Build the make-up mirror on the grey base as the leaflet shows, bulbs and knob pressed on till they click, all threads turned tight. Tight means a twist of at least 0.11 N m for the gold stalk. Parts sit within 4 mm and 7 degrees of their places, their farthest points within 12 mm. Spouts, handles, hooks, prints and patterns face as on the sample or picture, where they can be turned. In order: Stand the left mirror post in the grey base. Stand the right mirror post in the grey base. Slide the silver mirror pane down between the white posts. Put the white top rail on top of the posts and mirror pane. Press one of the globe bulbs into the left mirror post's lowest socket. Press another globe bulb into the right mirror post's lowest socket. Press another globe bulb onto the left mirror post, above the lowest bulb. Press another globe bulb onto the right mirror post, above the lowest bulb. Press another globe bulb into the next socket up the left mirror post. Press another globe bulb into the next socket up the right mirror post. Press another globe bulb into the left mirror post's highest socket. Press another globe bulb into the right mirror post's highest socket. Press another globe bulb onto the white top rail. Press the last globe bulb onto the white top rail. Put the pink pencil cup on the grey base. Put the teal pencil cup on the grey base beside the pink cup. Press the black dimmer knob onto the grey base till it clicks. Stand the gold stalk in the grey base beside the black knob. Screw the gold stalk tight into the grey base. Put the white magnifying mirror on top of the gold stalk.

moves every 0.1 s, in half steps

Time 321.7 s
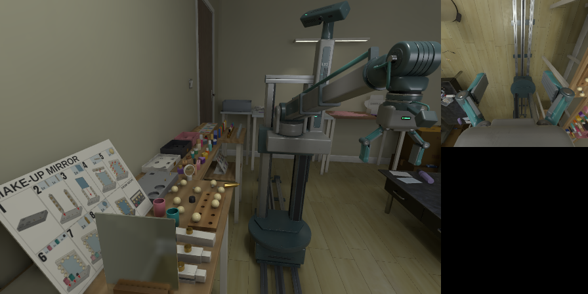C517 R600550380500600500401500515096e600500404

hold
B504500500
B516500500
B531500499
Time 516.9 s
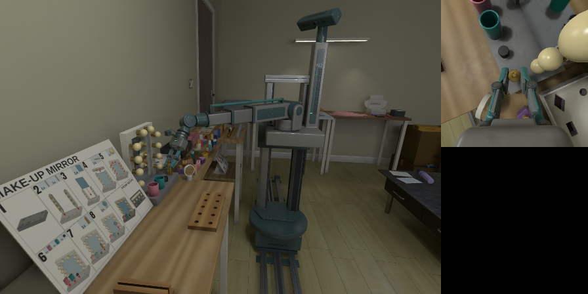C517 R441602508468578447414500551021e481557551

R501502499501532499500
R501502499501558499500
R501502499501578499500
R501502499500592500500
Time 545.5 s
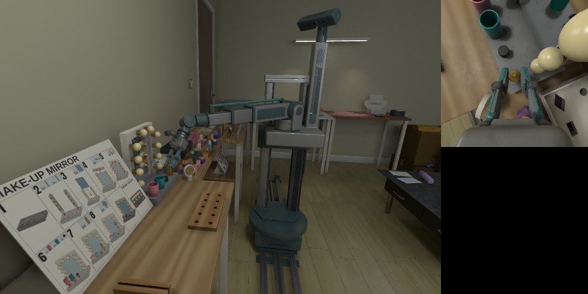C517 R441602508468579447414500551021e481557551

hold
R500500500500502500500
R500500500500516500500
R501500499500534500500
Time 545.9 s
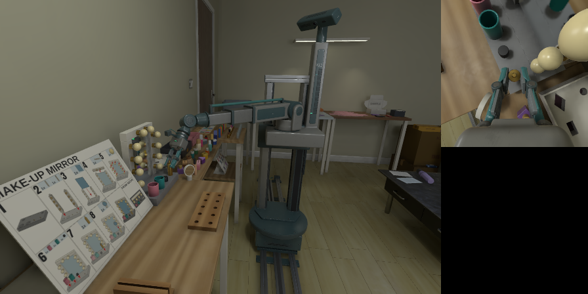C517 R441602508467579448415500553020e482557551

R501500499501558499500
R501500499501578499500
R501500499500592500500
R500500497500598500500
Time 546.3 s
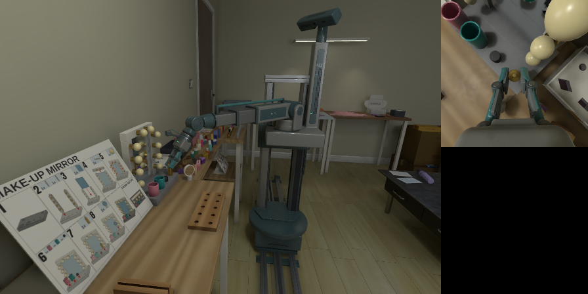C517 R442602508449579465443499582020e491557542

R500500497500600500500
R499502499499606499500
R499502499499614501500
R499502499499622501500
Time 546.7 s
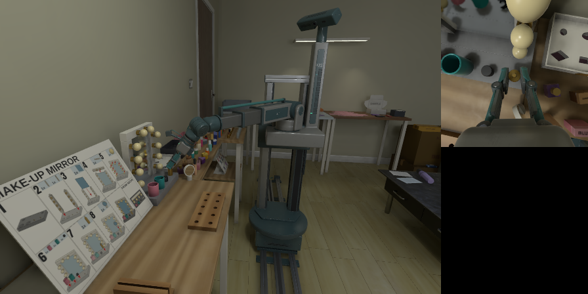C517 R442603508439579501501499600020e495557524

R497502500499626501500
R497502500499628501500
R497502500499630501500
R497502500500630500500
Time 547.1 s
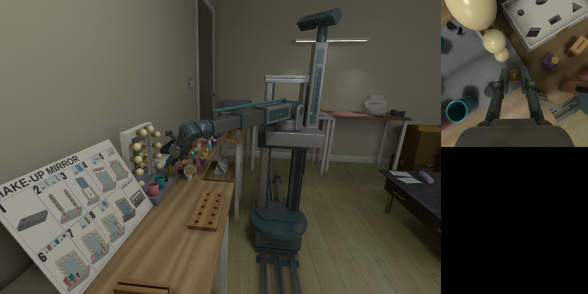C517 R442603507456579542569499573020e484557501

R499502501500626500500
R499502501501606501500
R499502501501580501500
R500500500500550500500
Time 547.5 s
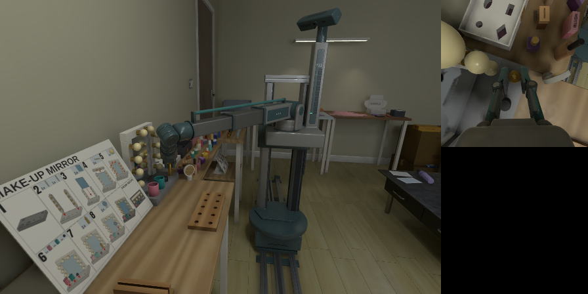C517 R441603508489578561598500517021e465557490

hold
hold
hold
hold
R500500500500502500510
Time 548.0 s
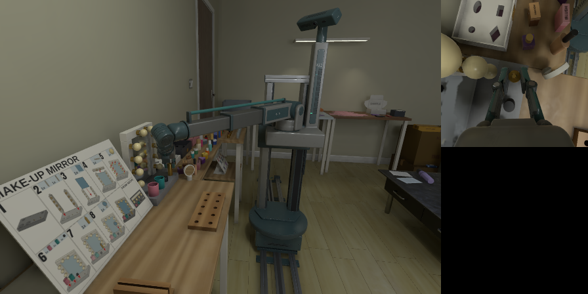C517 R441603507495579561600500508020e462557490

hold
hold
hold
hold
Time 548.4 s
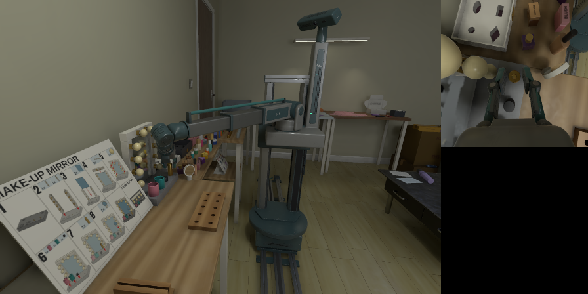C517 R441603507496579562600500507031e462557490

hold
R500496497
R500488489
R505474482
R512458475497494500500
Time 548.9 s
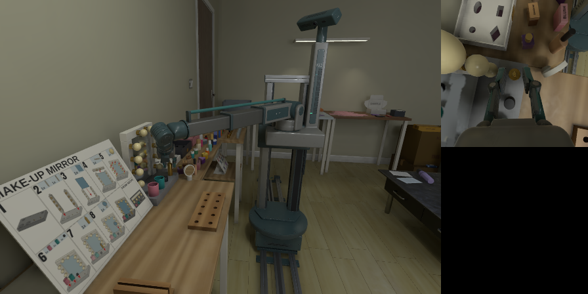C517 R441601506496579562600500507031e462556488

R526448479494484497500
R546448494489470494500
R563462510485458492535
R583488522480446493500
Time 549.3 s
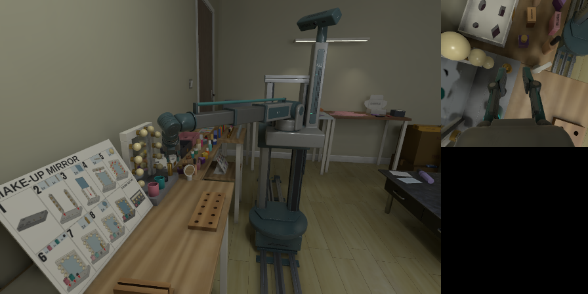C517 R448592504489582556598498521031e471547490

R589516527482442495500
R582536525483444496500
R567542520487454498500
R548538513493468498500
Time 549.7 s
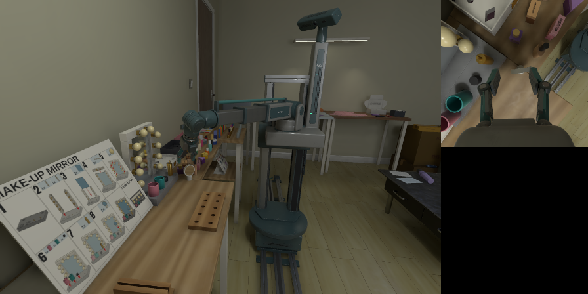C517 R462597508476588542586499552062e493548503

R529526508496480498500
R513514505
hold
hold
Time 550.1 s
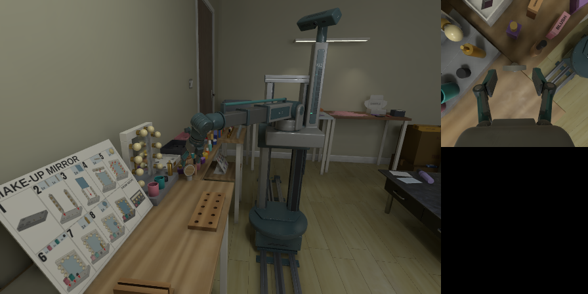C517 R465600509473588538581500559066e498550506

hold
R499510501
R496522504
R493540510
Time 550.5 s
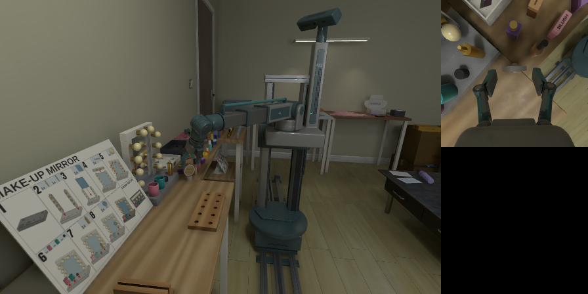C517 R465602510473588538581500559066e498551506

R490552512
R491550514
R493540510
R497522506499500501500
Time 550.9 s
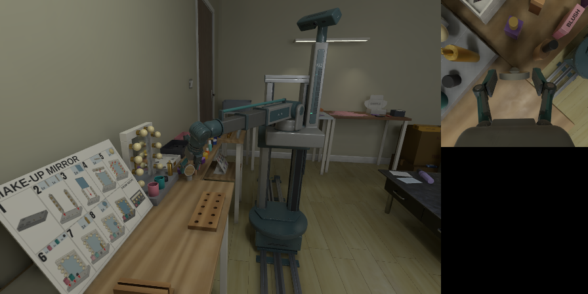C517 R463610512473588538581500559066e496558508

R499512501499500501460
R500504500500500500460
R500500500500500500460
R500500500
hold
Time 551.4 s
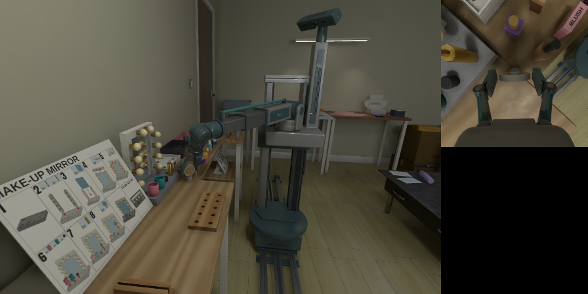C517 R463611512472588538581500559066e496559509

hold
R500500500500500500460
R500500500500500500460
R500500500500500500490
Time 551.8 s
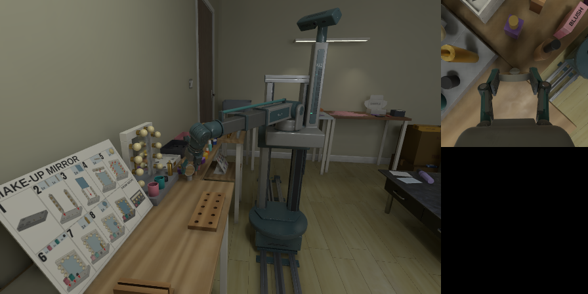C517 R463611512472588538581500559054e496560509

R500500500500500500490
R500498500500500500490
R500488500
R500474500
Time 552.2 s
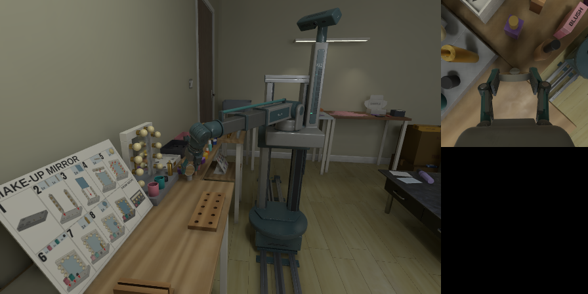C517 R463610512472588538581500559054e496559509

R494452500500494500500
R487432498499486499500
R473412495497472497500
R461400493497458497500
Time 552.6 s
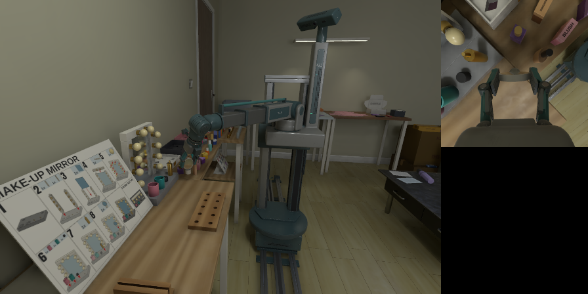C517 R462600512471589535576500565054e496550510

R444392489497442497500
R433392489499430499500
R426414487499426501500
R431442487501428504500
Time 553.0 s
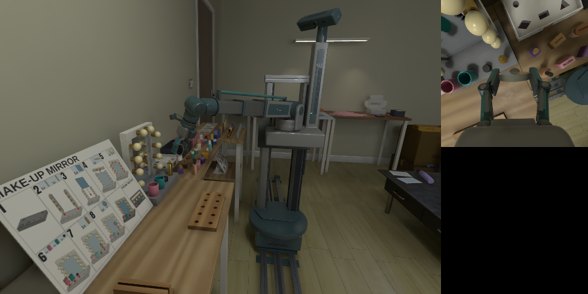C517 R451582510462590521547500588054e491534515

R441474489501438507500
R454496491503450506500
R471512494501468504500
R485522498
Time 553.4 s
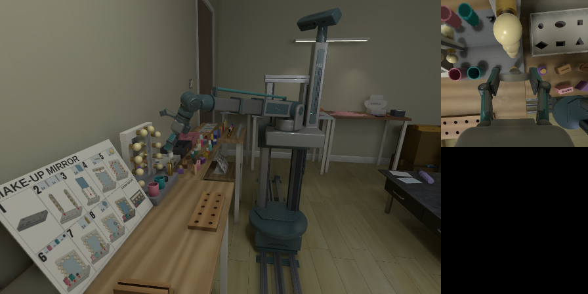C517 R442580508454589508518500598054e487533520

R496520498
hold
hold
hold
R500502500
